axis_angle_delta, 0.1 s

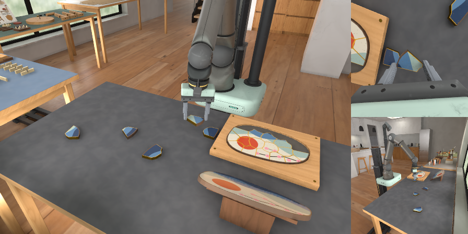R 437 45 859, 0 0 -100, 43 -90 0, 64. Base. Camera 1115 303 1339, -74 -37 -56, -46 89 1

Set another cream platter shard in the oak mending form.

position: -1.2 6.2 0.0; rotation: 0.00 0.00 1.00 5.0; gripper: 5.4
